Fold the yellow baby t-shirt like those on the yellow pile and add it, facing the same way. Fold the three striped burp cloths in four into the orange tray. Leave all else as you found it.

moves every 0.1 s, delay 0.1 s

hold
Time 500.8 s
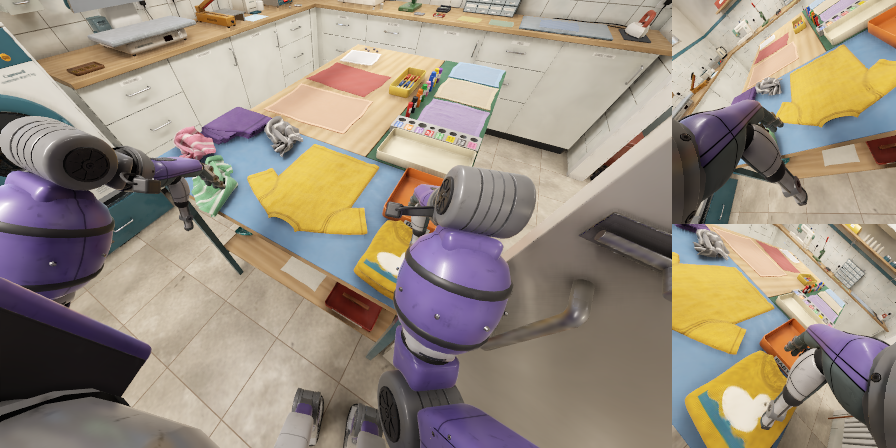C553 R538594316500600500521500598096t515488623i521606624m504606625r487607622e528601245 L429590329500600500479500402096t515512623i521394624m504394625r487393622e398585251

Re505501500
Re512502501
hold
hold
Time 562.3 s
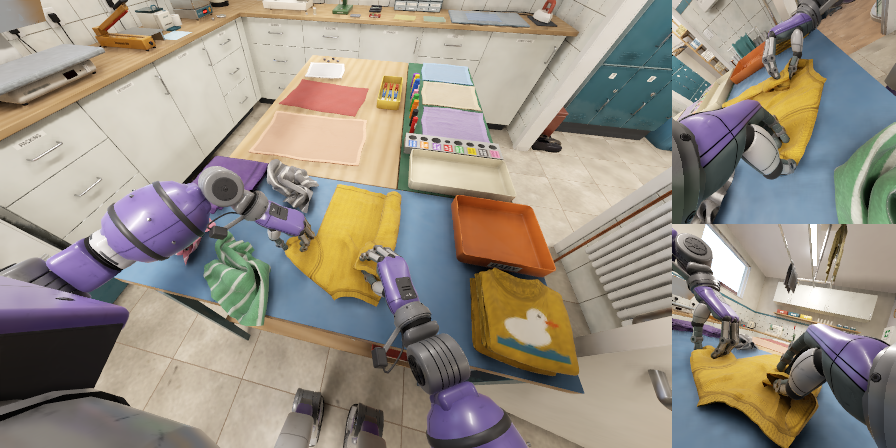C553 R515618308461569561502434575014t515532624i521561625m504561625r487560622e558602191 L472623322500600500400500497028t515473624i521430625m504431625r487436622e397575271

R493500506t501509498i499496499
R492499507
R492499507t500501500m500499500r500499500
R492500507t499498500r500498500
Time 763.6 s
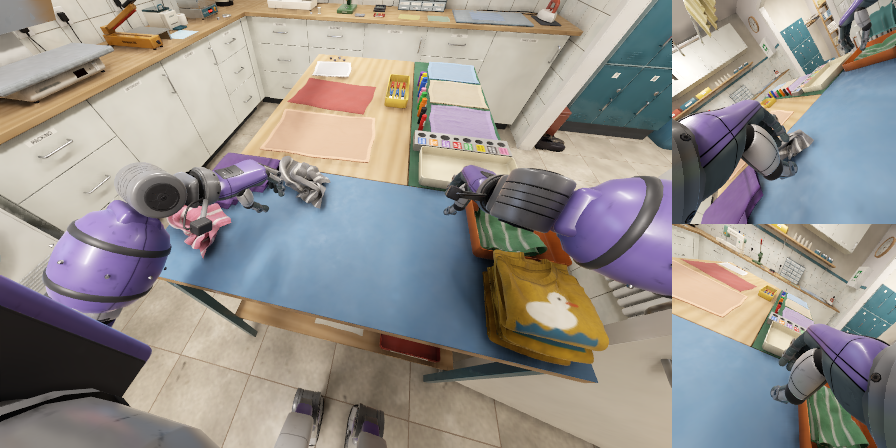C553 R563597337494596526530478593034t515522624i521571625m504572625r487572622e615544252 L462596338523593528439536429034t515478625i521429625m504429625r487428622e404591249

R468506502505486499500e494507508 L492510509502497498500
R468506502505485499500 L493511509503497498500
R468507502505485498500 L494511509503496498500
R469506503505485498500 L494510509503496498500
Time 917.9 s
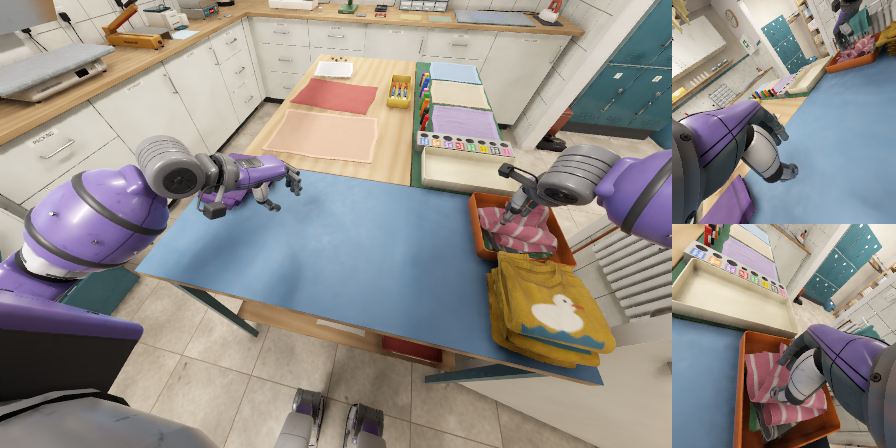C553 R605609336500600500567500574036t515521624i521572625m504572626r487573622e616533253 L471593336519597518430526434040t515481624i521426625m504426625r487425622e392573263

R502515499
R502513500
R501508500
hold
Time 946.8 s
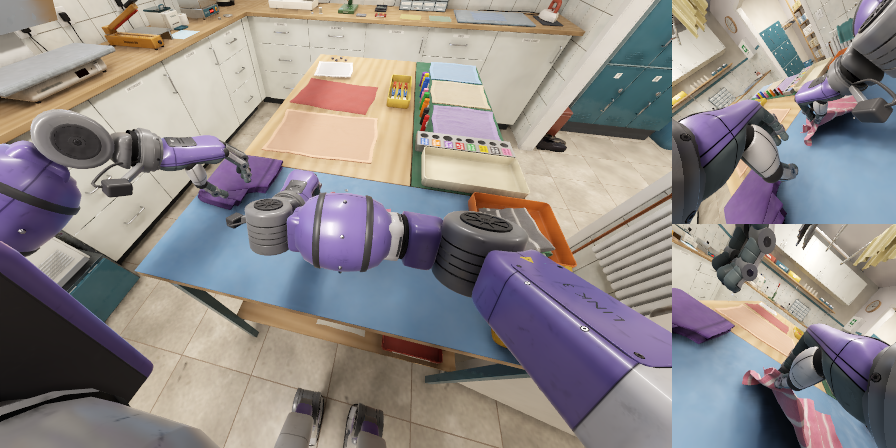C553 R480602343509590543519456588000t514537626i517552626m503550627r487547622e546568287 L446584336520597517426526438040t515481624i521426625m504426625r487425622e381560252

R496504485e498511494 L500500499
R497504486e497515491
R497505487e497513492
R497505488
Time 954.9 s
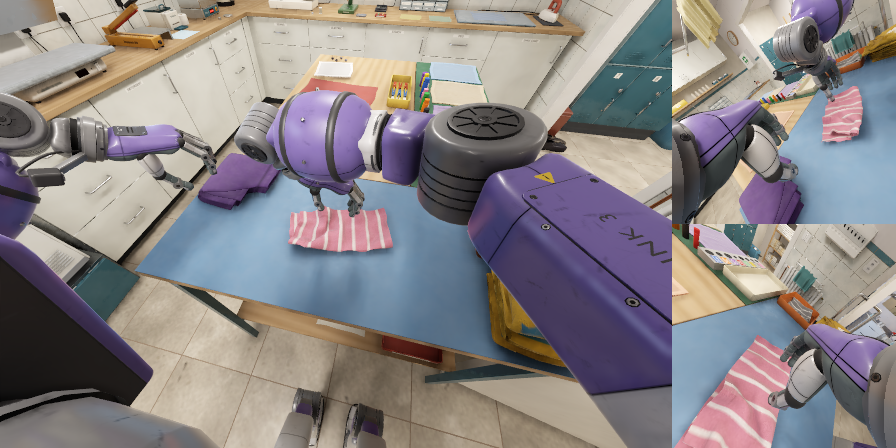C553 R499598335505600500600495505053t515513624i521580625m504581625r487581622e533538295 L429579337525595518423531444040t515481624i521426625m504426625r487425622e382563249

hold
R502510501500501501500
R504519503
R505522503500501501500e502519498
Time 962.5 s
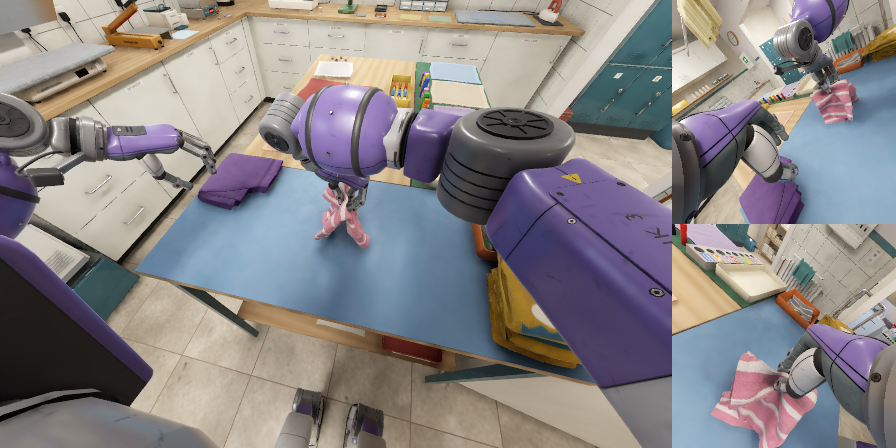C553 R507595339501600500600499500000t515533625i521547625m503546625r487547621e541536296 L429578337525595518423531444040t515481624i521426625m504426625r487425622e382563249

R509483503500501500500e508485502
R509486503500502501500e509488501
R511488503
R514490503500501501500
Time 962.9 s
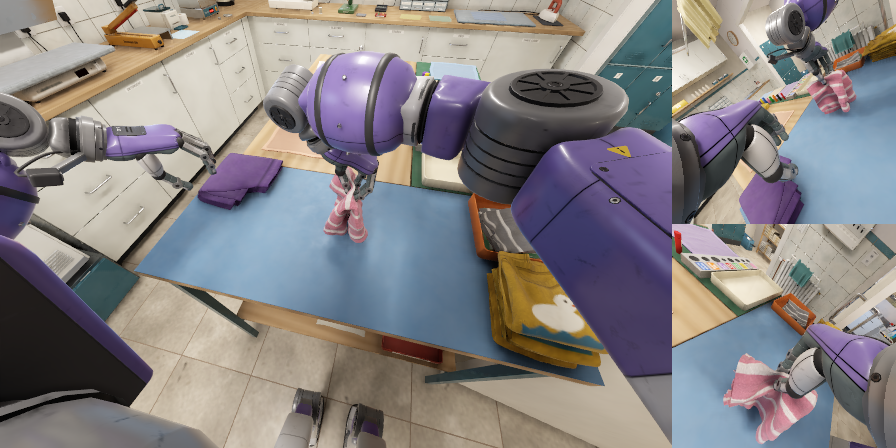C553 R510588340500600500600500498000t515533625i521547625m503546625r487547621e545530297 L429578337525595518423531444040t515481624i521426625m504426625r487425622e382563249

R519492504500502502500
R523492504500502503500
R526493503500502503500e524487498
R528494503500502503500e524480496
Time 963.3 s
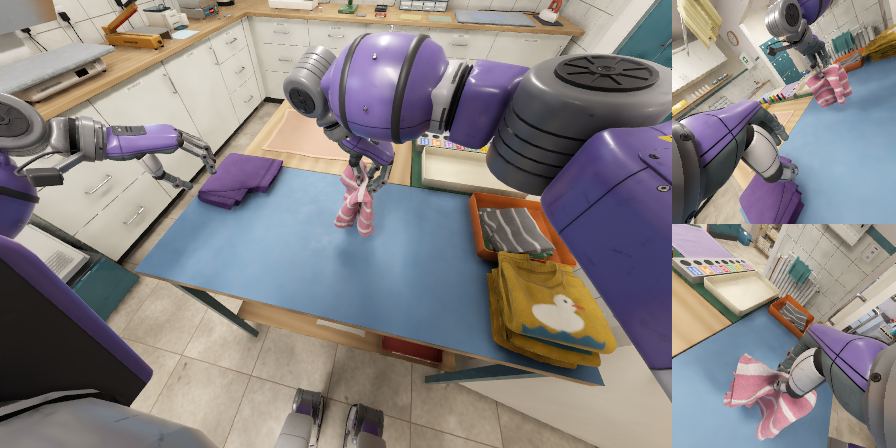C553 R519585342497600500600503495000t515533625i521547625m503546625r487547621e554527296 L429578337525595518423531444040t515481624i521426625m504426625r487425622e382563249

R529494503500502503500e523477495
R530495503500502503500e523478494
R529497502500502503500e523485493
R527497502500502503500e523493493
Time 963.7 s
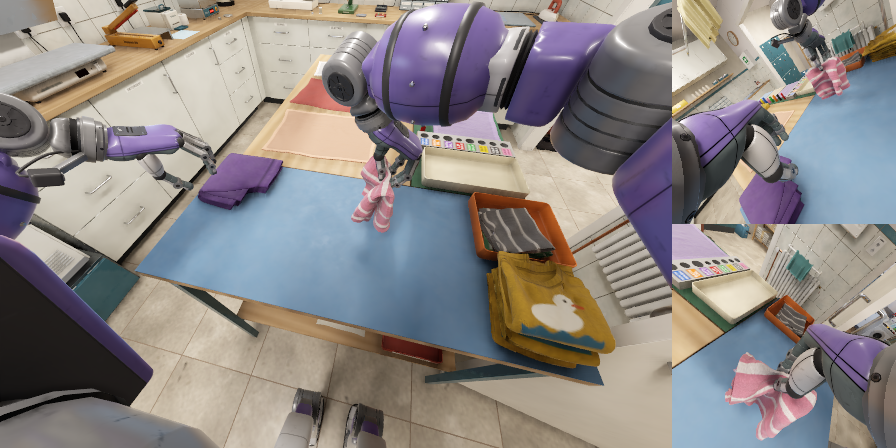C553 R531582343492600501599508492000t515533625i521547625m503546625r487547621e564519294 L429579337525595518423531444040t515481624i521426625m504426625r487425622e382563249

R526498502500502504500e523497493
R524501501500501504500
R523500501500501503500
R523501500500501503500
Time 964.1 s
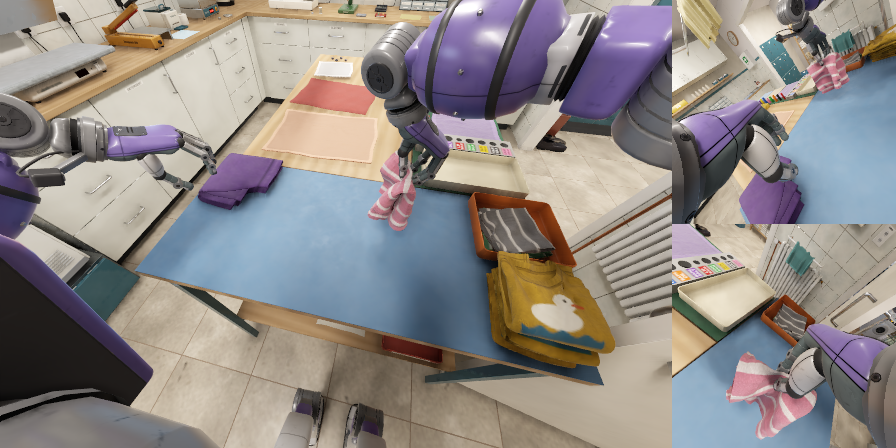C553 R540582344488599501599513490000t514533625i521547625m503546625r487547621e571518292 L429579337525595518423531444040t515481624i521426625m504426625r487425622e382563249

R522501501500501503500
R522501501501501503500
R522501500501501503500
R522501500500501503500
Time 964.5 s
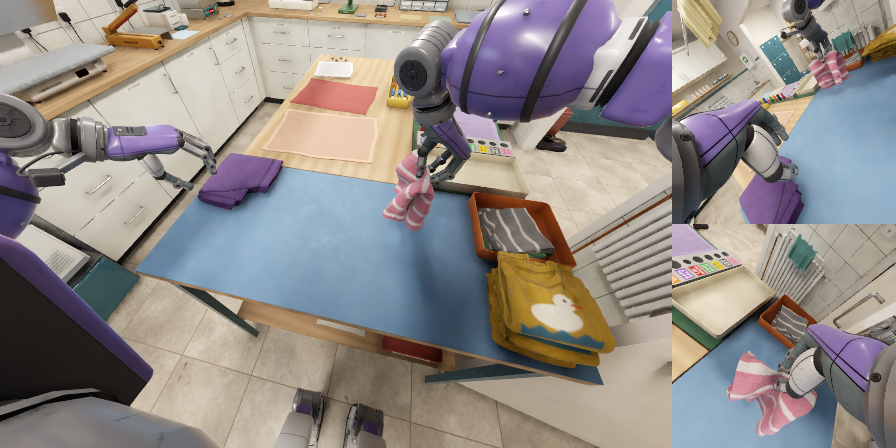C553 R550583344483599502598517489000t514533625i521547625m503546625r487547621e579519289 L429579337525595518423531444040t515481624i521426625m504426625r487425622e382563249

R522502500500501503500
R522503500501502503500
R522504499501501503500e516500491
R521505499500501504500e514500491
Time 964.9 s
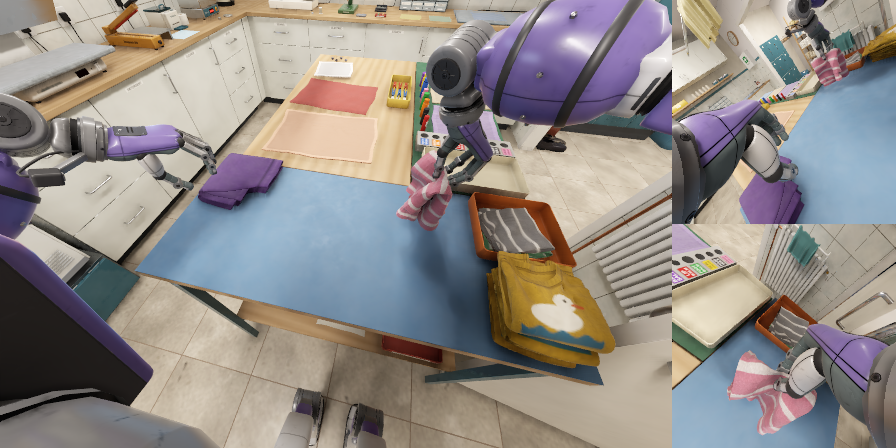C553 R559583344479598503597522487000t514533625i521547625m503546625r487547621e586520285 L429579337525595518423531444040t515481624i521426625m504426625r487425622e382563249

R521505499500501504500
R519505499501500503500
R514505499501500502500
hold
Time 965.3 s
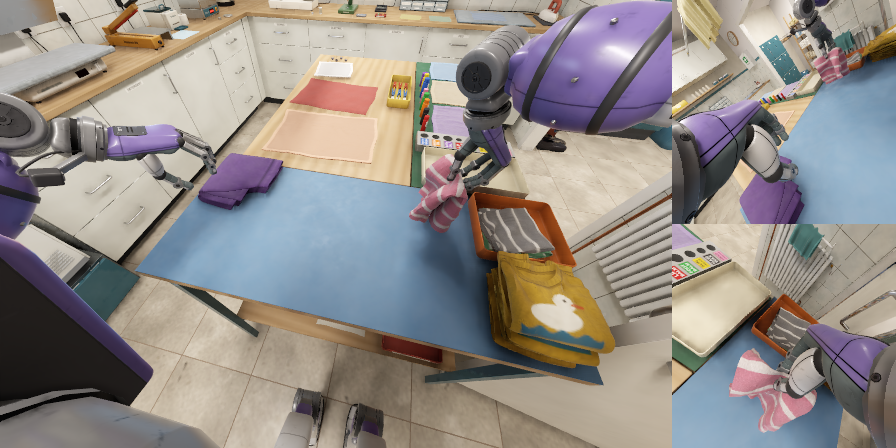C553 R568586344474596504595527487000t514533625i521547625m503546625r487547621e592520281 L429579337525595518423531444040t515481624i521426625m504426625r487425622e382563249

hold
hold
hold
hold
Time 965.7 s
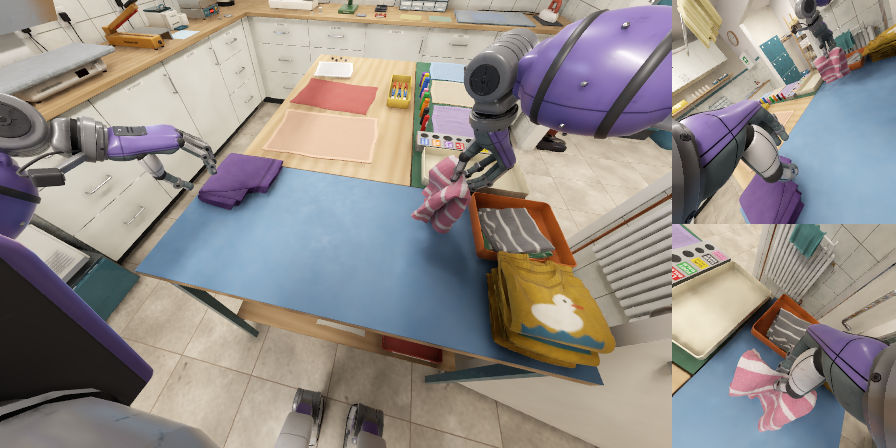C553 R569586344473596504595528487000t514533625i521547625m503546625r487547621e594521280 L429579337525595518423531444040t515481624i521426625m504426625r487425622e382563249

hold
hold
hold
hold
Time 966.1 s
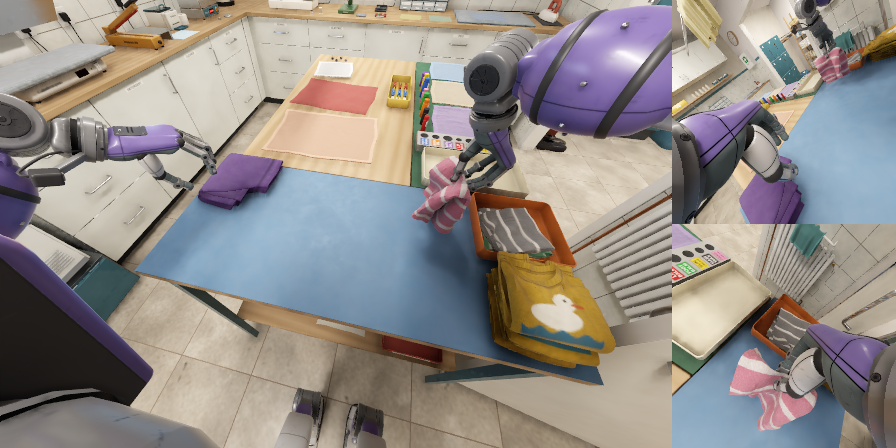C553 R569586344473596504595528487000t514533625i521547625m503546625r487547621e594521280 L429579337525595518423531444040t515481624i521426625m504426625r487425622e382563249

hold
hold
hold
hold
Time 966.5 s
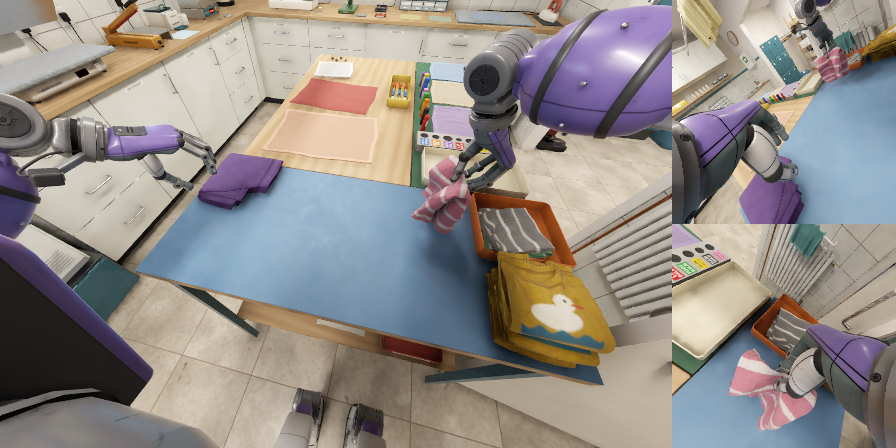C553 R569586344473596504595528487000t514533625i521547625m503546625r487547621e594521280 L429579337525595518423531444040t515481624i521426625m504426625r487425622e382563249

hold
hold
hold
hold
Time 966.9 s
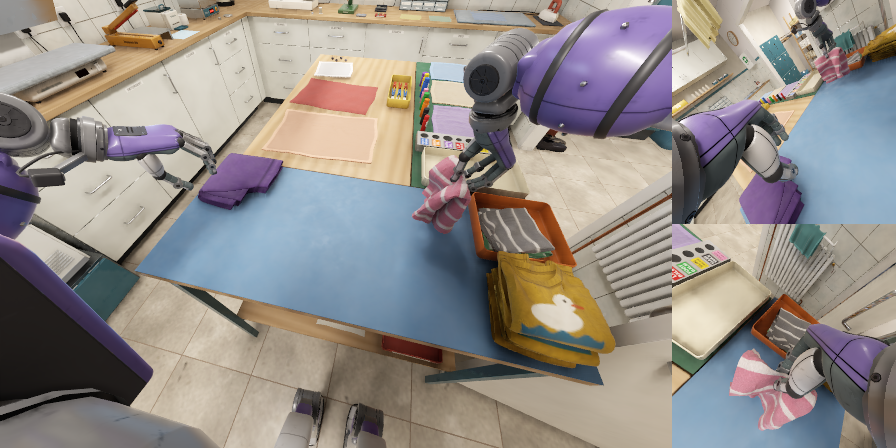C553 R569586344473596504595528487000t514533625i521547625m503546625r487547621e593521280 L429579337525595518423531444040t515481624i521426625m504426625r487425622e382563249

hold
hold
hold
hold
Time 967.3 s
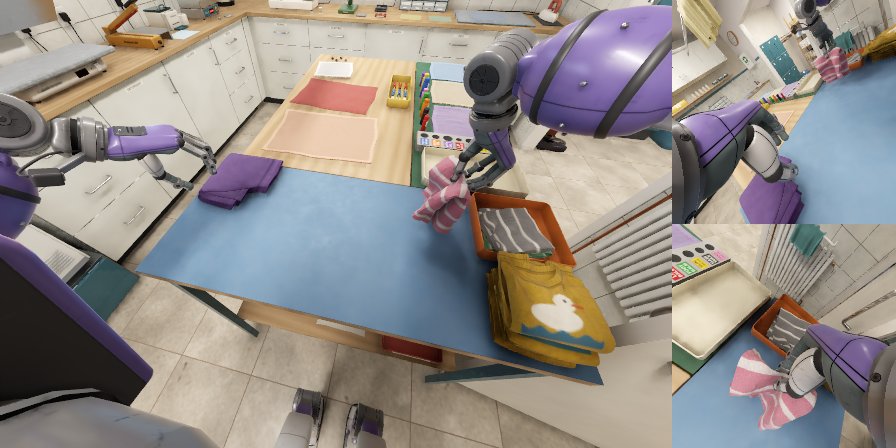C553 R569586344473596504595528487000t514533625i521547625m503546625r487547621e593521280 L429579337525595518423531444040t515481624i521426625m504426625r487425622e382563249

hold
R508504498500501501500
R516507497500501502500
R520508496500501503500
R520507496501501503500
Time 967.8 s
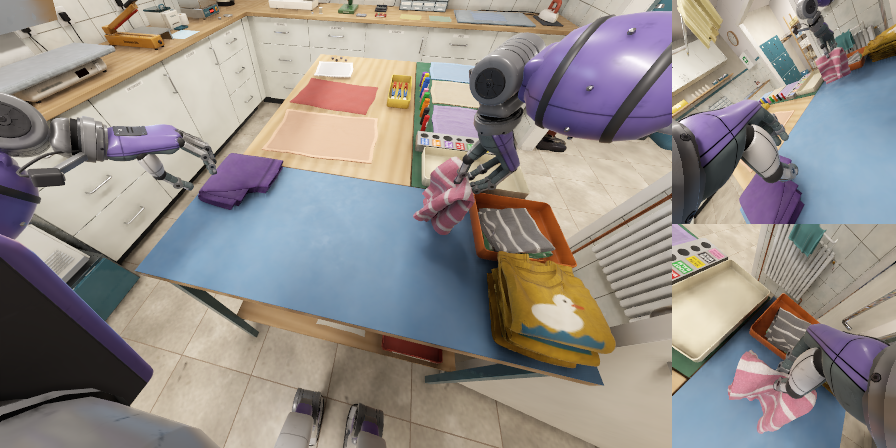C553 R572587343472596504595529486000t514533625i521547625m503546625r487547621e596522279 L429579337525595518423531444040t515481624i521426625m504426625r487425622e382563249

R520507496501501503500
R519507496500502502500
R518507496500501502500
R518507496500501501500
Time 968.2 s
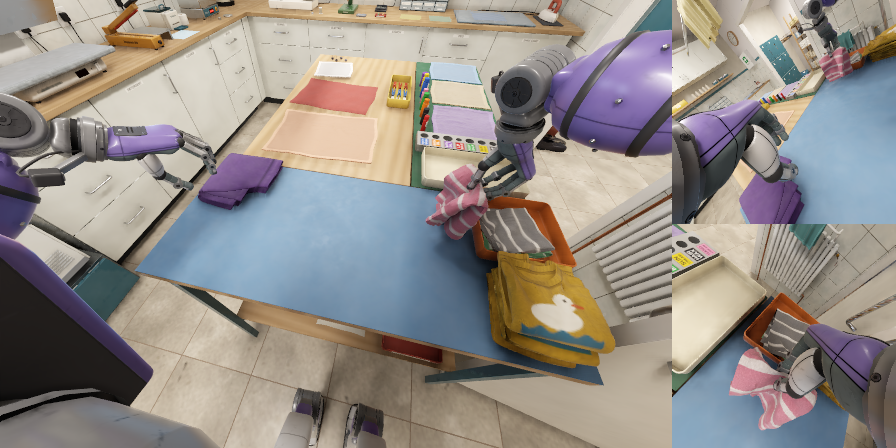C553 R581591341467594506593533484000t514533625i521547625m503546625r487547621e602525274 L429579337525595518423531444040t515481624i521426625m504426625r487425622e382563249

R519507496500501501500e508501492
R519506496501501501500e508500492
R518506497501501502500
R518505497
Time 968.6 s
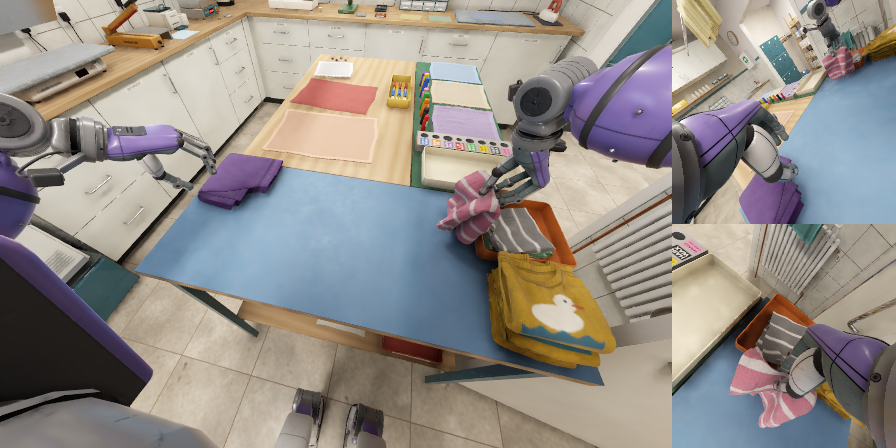C553 R589593340466594507592535483000t514533625i521547625m503546625r487547621e605525270 L429578337525595518423531444040t515481624i521426625m504426625r487425622e382563249

R518506496
R518505496500500501500
R517506496
R517506496
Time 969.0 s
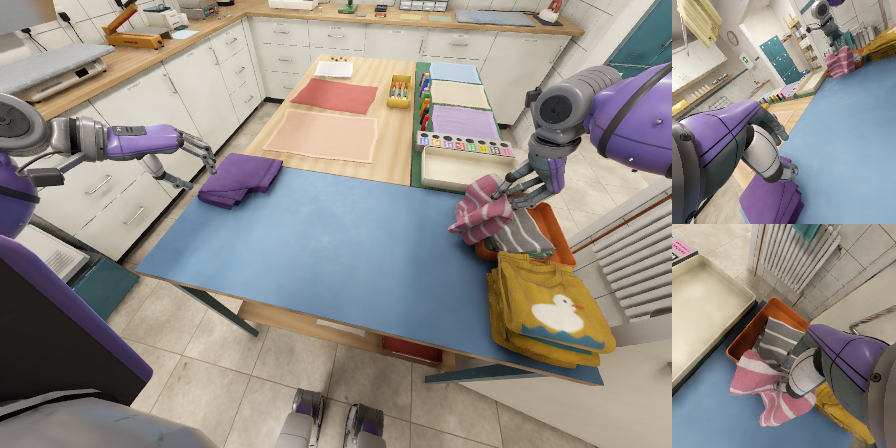C553 R596596338464593507591537483000t514533625i521547625m503546625r487547621e608527267 L429578337525595518423531444040t515481624i521426625m504426625r487425622e382563249

R516506496
R517506497500501500500
R516506497
R515507497
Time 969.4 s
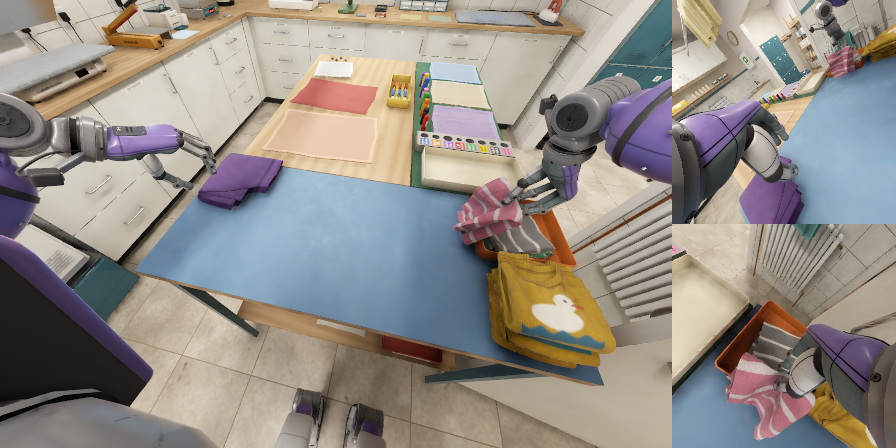C553 R604598337464593507591537482000t514533625i521547625m503546625r487547621e609528265 L429578337525595518423531444040t515481624i521426625m504426625r487425622e382563249

R515508496500501500500
R516508496
R515507497e502500497
R514507497
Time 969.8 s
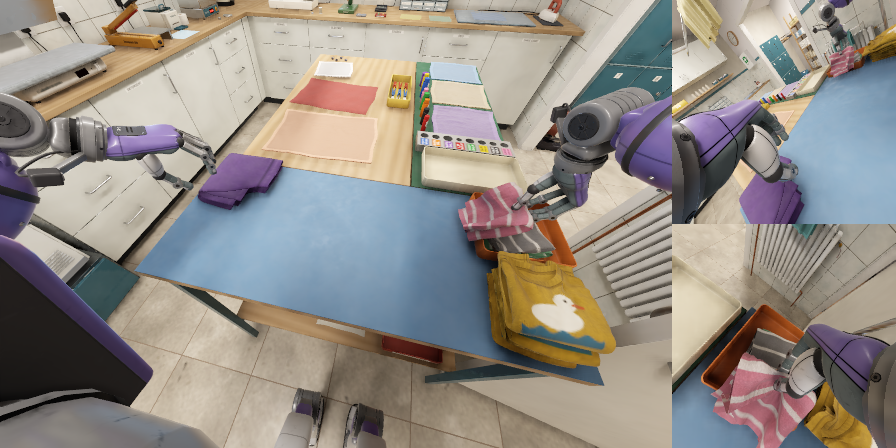C553 R610602335464593507591537481000t514533625i521547625m503546625r487547621e611530263 L429578337525595518423531444040t515481624i521426625m504426625r487425622e382563249

R513507497500501500500
R512507497
R512506498
R511506498
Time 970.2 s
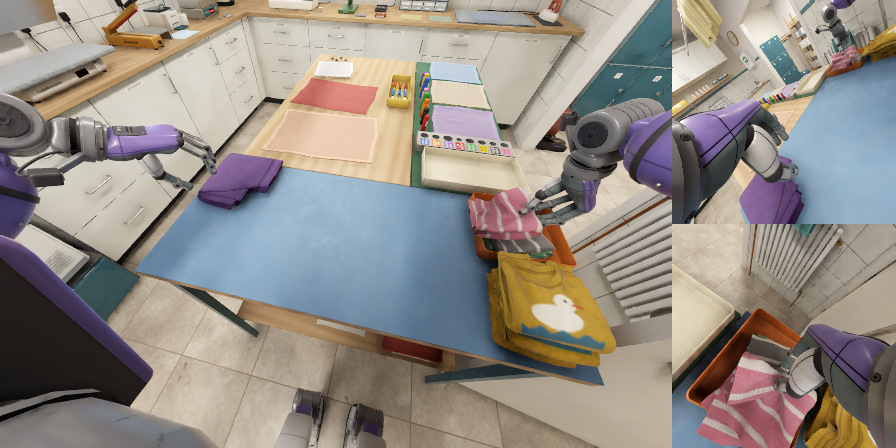C553 R616604334463593508591537480000t514533625i521547625m503546625r487547621e611531262 L429578337525595518423531444040t515481624i521426625m504426625r487425622e382563249

R511506498500500499500
R511506497
R510506497500500498500
R510506498
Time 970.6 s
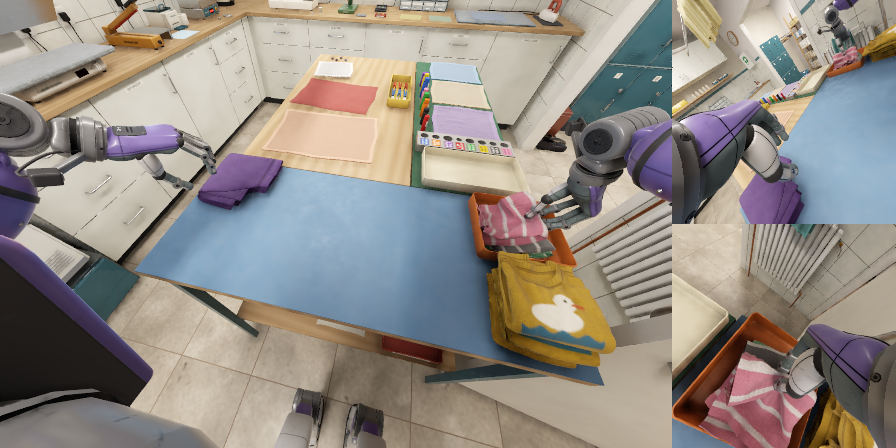C553 R620607333464593507591537480000t514533625i521547625m503546625r487547621e612532261 L429578337525595518423531444040t515481624i521426625m504426625r487425622e382563249

R509506498500500498500
R508505498500500498500
R508505498500500498500
R507504499499500498500
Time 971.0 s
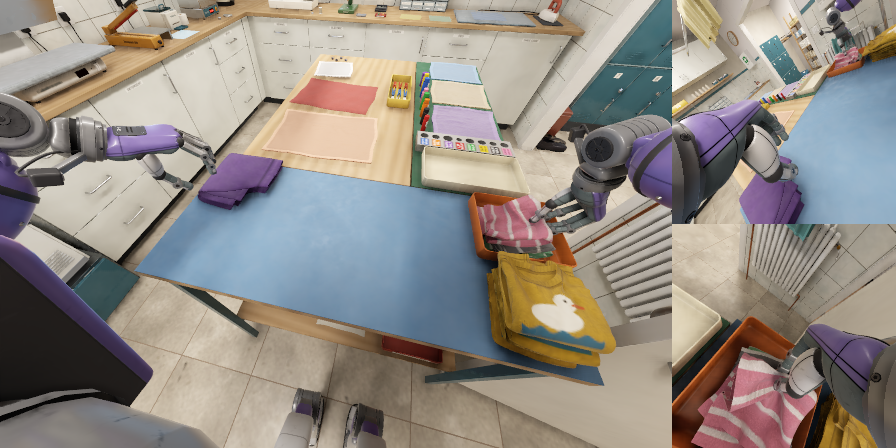C553 R624609332467594507592534480000t514533625i521547625m503546625r487547621e612534261 L429578337525595518423531444040t515481624i521426625m504426625r487425622e382563249

R504503499
hold
hold
hold
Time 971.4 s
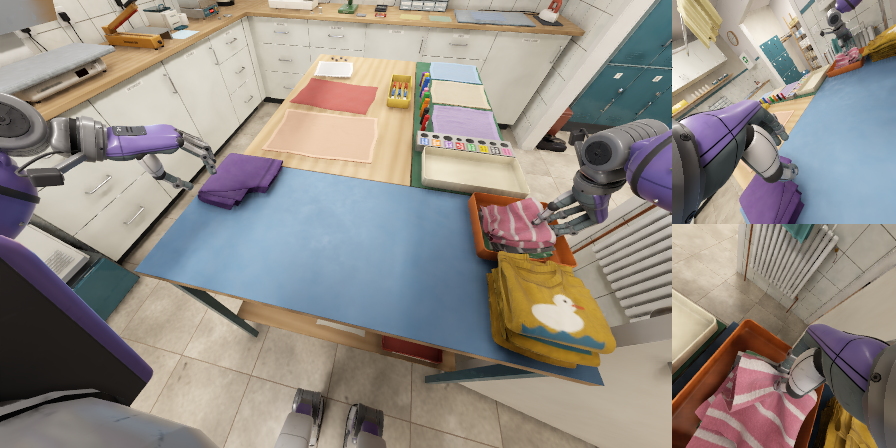C553 R626611332468595507592532480000t514533625i521547625m503546625r487547621e611534262 L429578337525595518423531444040t515481624i521426625m504426625r487425622e382563249

hold
R501500500499500497500t503525491i498488495m502496497r500501501
R501500500499500493500t502514496i499502500m501504499r500508501
R501499500499500492500t501500499i500513501m500515501r499517502
R501499500498500492500t501495500i501517501m500515500r500513500
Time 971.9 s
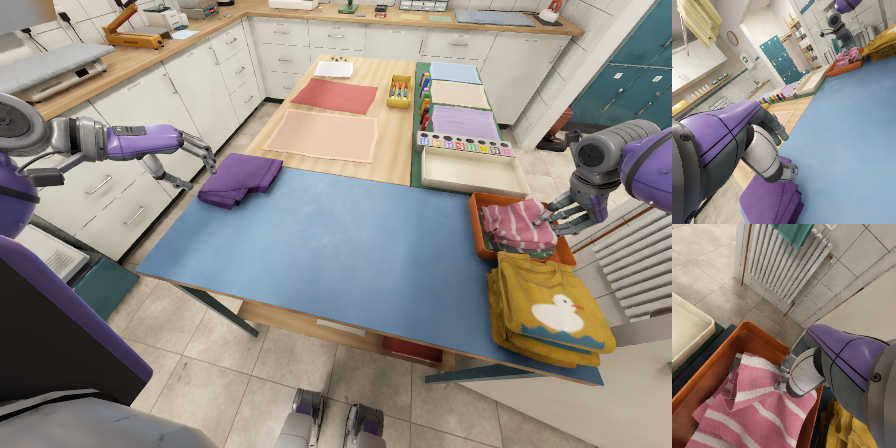C553 R626611332476597505595525480001t515536624i521552626m503552625r487555622e611534262 L429578337525595518423531444040t515481624i521426625m504426625r487425622e382563249

R502499500498500492500t501491501i500519501m501516500r501508499
R501499500498500492500t500494501i500509500m501508500r501505499
R502499500498500492500i500502499m501503500e496496506
R502499500498500492500
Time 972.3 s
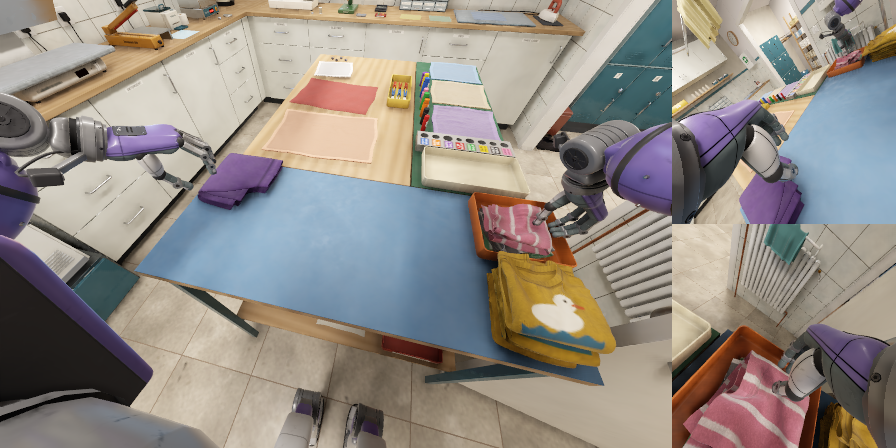C553 R627610332485599503597515479023t515528625i521567626m504566625r488564622e610533264 L429578337525595518423531444040t515481624i521426625m504426625r487425622e382563249

R505498499499500495500i500499500
R507497499
R506492498
R501487499500500499500
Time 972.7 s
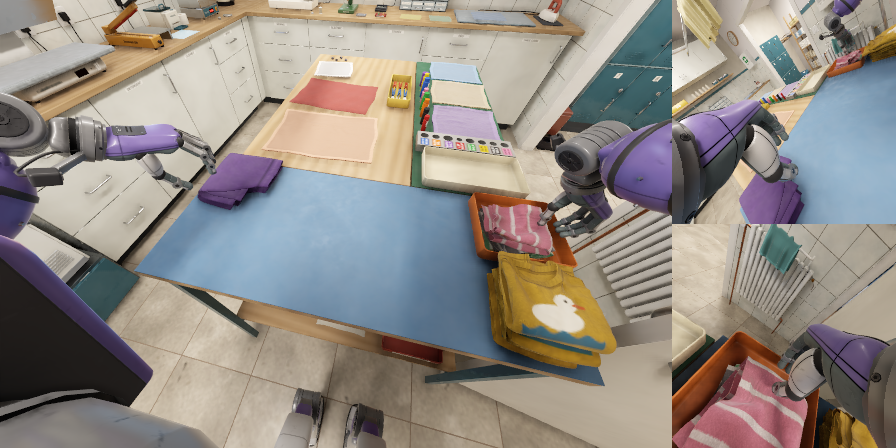C553 R630608331491600502597509479023t515528625i521566626m504566625r488566622e609532264 L429578337525595518423531444040t515481624i521426625m504426625r487425622e382563249

R499484500500499499500
R499484501
R499484501500499499500
R498485500
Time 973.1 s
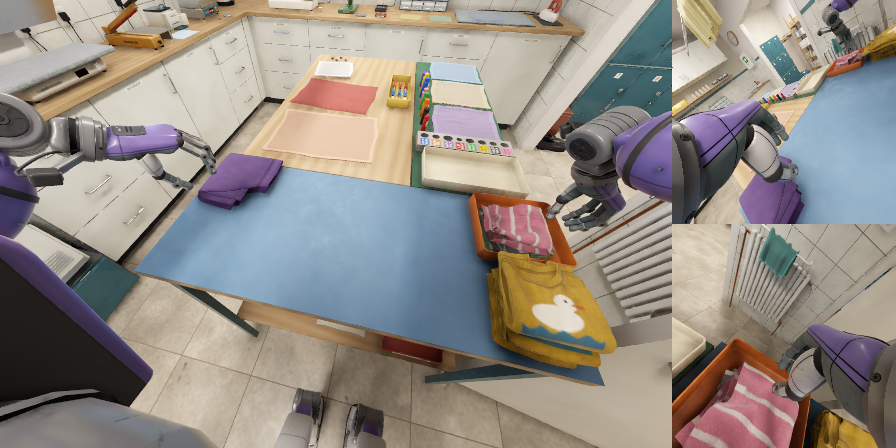C553 R629602331493600502598507480023t515528625i521566626m504566625r488566622e610529263 L429578337525595518423531444040t515481624i521426625m504426625r487425622e382563249

R495483501499498499500
R492482502499497499500
R487481502500496499500e500488499
R483481503500495499500e499487499
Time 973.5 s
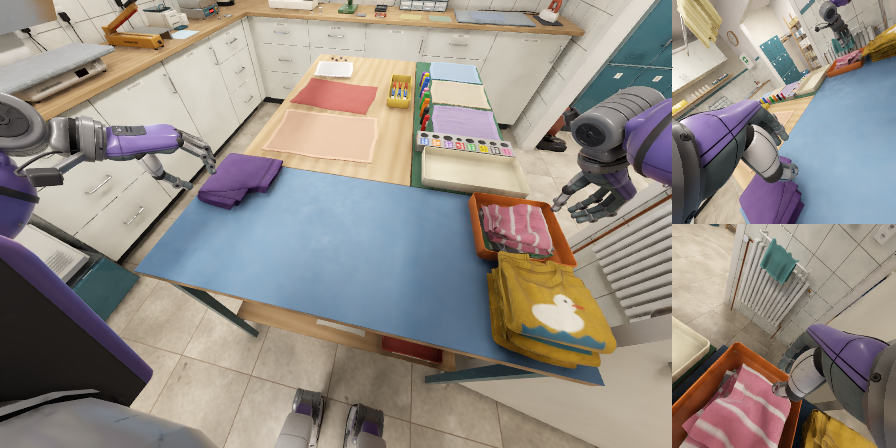C553 R627595332494600501598506483022t515528625i521566626m504566625r488566622e611526263 L429578337525595518423531444040t515481624i521426625m504426625r487425622e382563249

R480481504500494499500e498488501
R478484504500494499500
R477487504499494499500
R478490504499494499500
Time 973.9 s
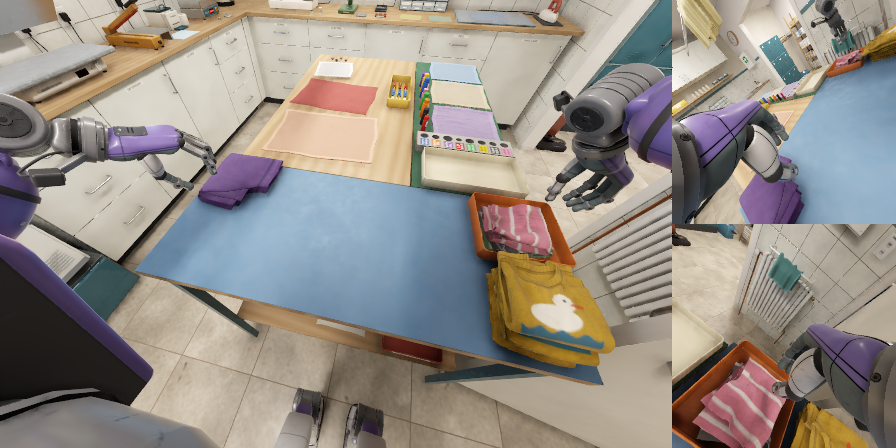C553 R619588333496600501600504492022t515528625i521566626m504566625r488566622e610522263 L429579337525595518423531444040t515481624i521426625m504426625r487425622e382563249

R479493504500494499500
R479495504500493499500
R478496504500493499500
R477496504500493499500
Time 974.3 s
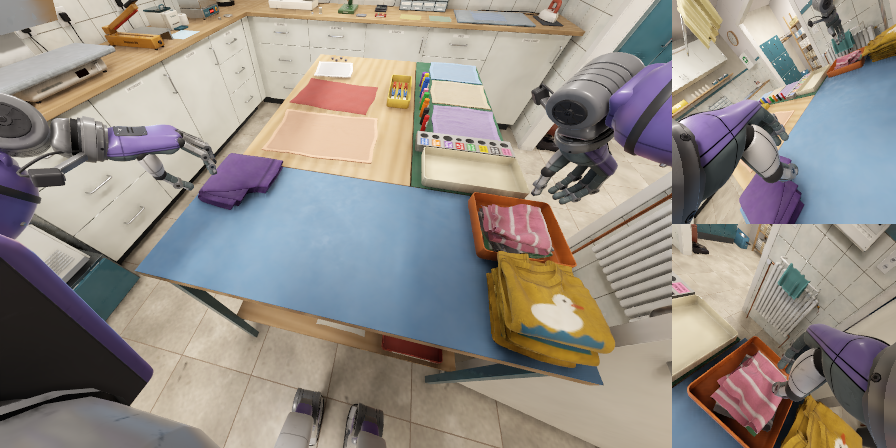C553 R608585335498600500600502503022t515528625i521566626m504565625r488566622e608520265 L429579337525595518423531444040t515481624i521426625m504426625r487425622e382563249

R477497503500493500500
R476498503500492500500e495495506
R477499503500492499500e494495507
R476498503500492499500e494496507
